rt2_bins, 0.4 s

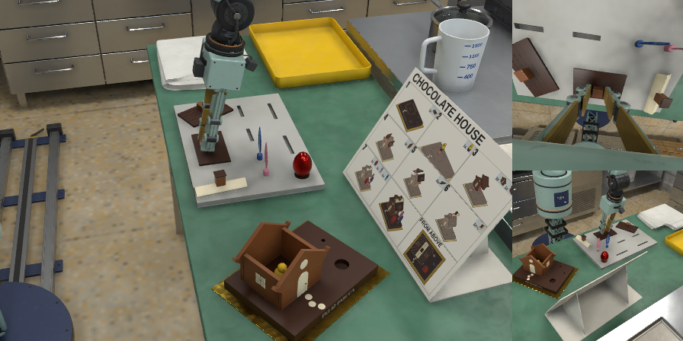R 678 5 53, -21 0 -98, 0 -100 0, 35. Camera 512 -1253 909, 18 78 -61, 97 -23 0

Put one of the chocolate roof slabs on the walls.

0 128 128 128 128 128 128 227
